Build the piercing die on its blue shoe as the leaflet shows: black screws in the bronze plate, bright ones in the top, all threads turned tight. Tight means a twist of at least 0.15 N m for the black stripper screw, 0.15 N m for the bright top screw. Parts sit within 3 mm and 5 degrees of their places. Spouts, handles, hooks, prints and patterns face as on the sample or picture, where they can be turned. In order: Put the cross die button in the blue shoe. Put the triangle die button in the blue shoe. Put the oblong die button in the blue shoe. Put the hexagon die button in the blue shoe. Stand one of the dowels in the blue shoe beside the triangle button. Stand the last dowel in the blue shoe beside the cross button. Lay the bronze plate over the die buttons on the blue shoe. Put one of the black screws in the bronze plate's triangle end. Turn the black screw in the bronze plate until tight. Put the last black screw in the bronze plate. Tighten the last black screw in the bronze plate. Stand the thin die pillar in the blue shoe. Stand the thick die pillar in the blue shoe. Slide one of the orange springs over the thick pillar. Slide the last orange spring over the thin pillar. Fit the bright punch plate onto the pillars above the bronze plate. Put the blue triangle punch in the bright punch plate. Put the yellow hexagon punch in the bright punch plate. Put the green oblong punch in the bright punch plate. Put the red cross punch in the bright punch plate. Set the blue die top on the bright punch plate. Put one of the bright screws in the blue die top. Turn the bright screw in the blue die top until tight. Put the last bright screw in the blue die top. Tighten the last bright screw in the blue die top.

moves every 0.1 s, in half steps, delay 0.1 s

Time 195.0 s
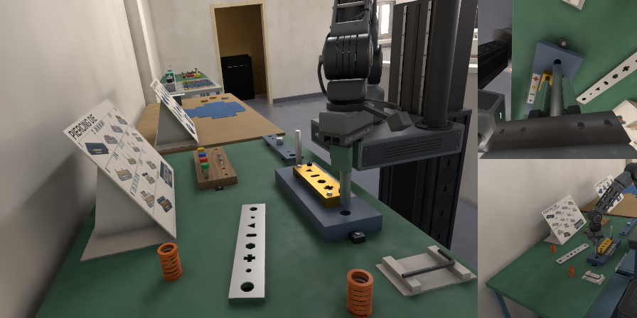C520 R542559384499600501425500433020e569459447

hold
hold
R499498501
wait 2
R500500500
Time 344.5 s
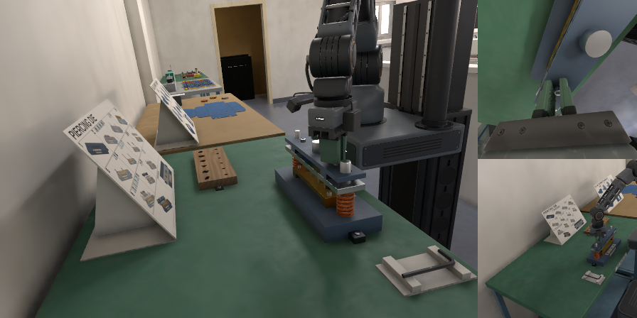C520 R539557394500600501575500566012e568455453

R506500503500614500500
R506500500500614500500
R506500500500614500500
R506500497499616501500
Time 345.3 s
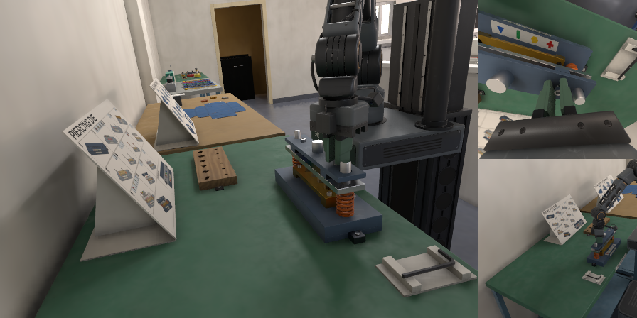C520 R541558394500600500555501416012e569455453

R500500494500616500500
R500500494500616500500
R499500496500590500510
R499500499500542500505
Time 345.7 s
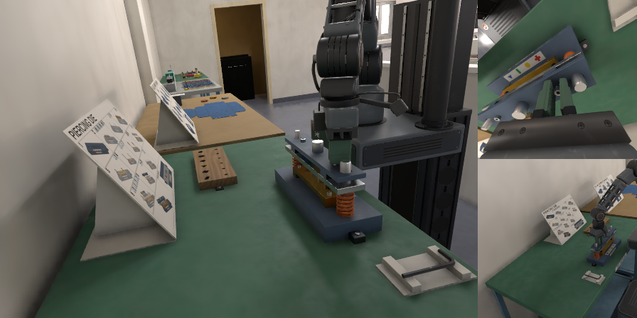C520 R542558392500600500469500405012e569455452

hold
hold
R500500503500474500500
R501500504500430500500
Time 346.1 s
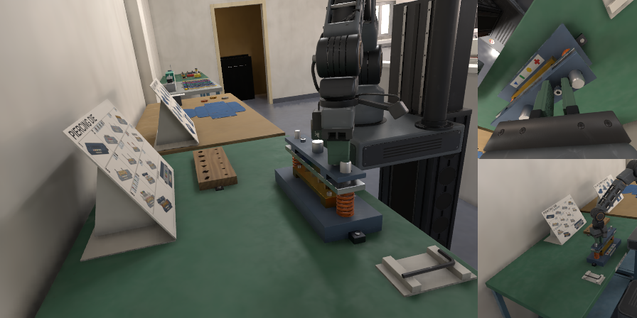C520 R541558393500600500466500406017e569455452

R500500506500396500500
R499500504500386500500
R497500506500386500500
R497500506500386500500
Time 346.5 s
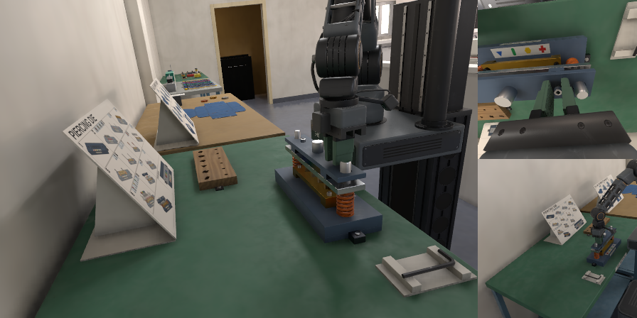C520 R541558394500600500549500413017e569455453

R497500506500386500500
R496500504500386500500
R494500503500384500500
R493500501500384500500
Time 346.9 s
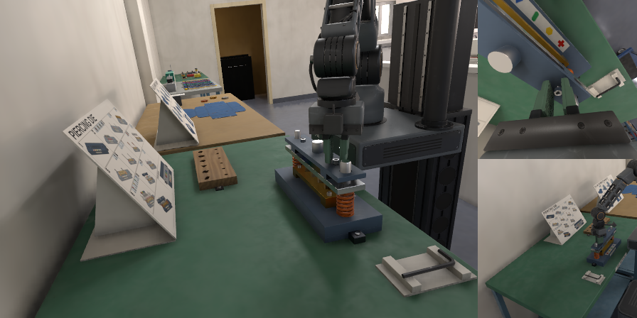C520 R541558395500600500595500470017e569454453

R493500499501386501500
R494500497501386501500
R497500497500384500500
R496500499500384500500
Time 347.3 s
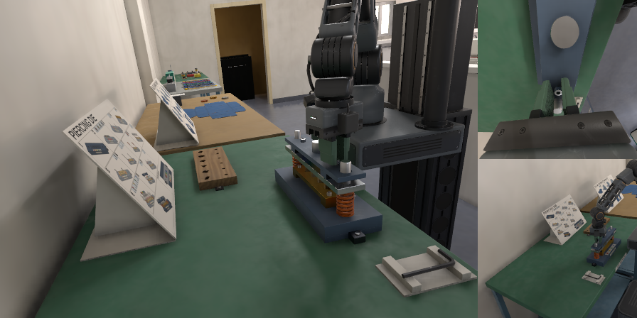C520 R539558394499600500579500561017e569455453

R496498496500384500500
R497500494500384500500
R499500493500386500500
R500500494500386500500
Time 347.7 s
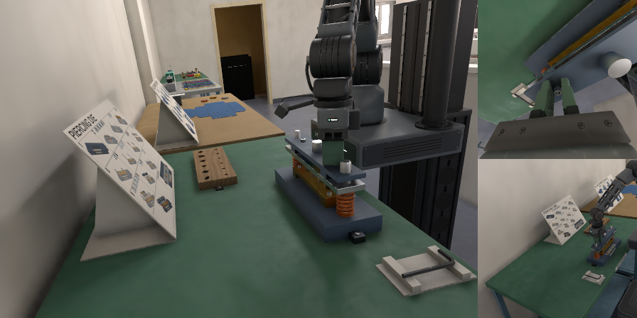C520 R539558393499600500516500599017e568455453

R501500496500384500500
R501500496500386500500
R501500496500412500500
R501500499500456500500
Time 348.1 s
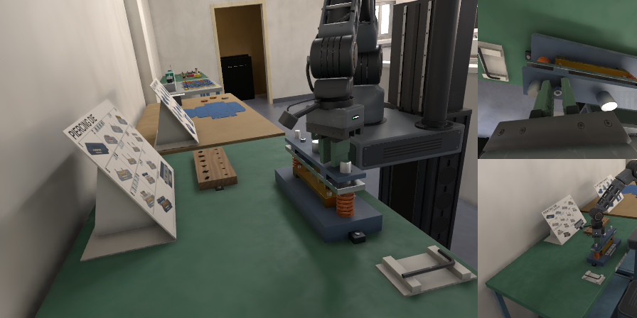C520 R539558392500600500437500578017e568456452

hold
hold
R500500500500502500483
hold
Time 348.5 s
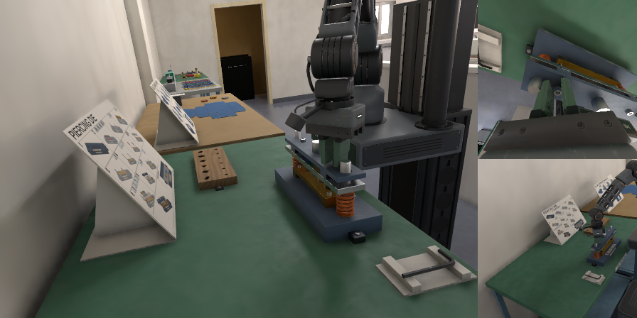C520 R539558392500600500429500570017e568456452

hold
hold
hold
hold
R499500501500508500500
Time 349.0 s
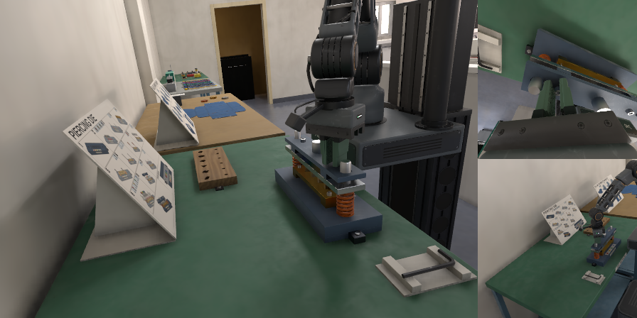C520 R539558392500600500429500571012e568456452

R497500503500548500500
R497500506500590500500
R497500506500610500500
R499500507500614500500
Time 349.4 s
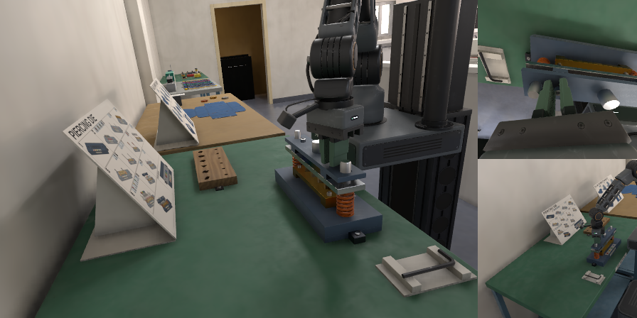C520 R539558392500600500458500591012e568456452

R500500506500616500500
R501500507500614500500
R503500506500614500500
R503500506500614500500
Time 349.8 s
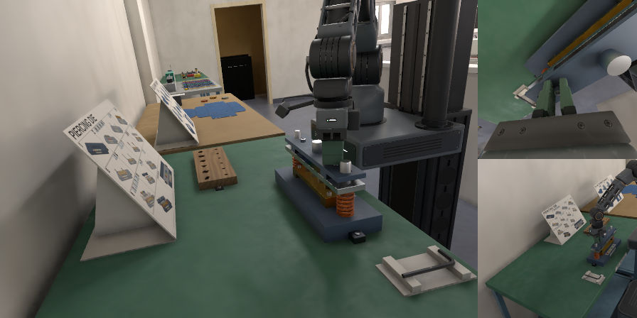C520 R539558394500600500550500587012e568455453

R504500504500616500500
R506500503500614500500
R506500503500614500500
R506500500500616500500
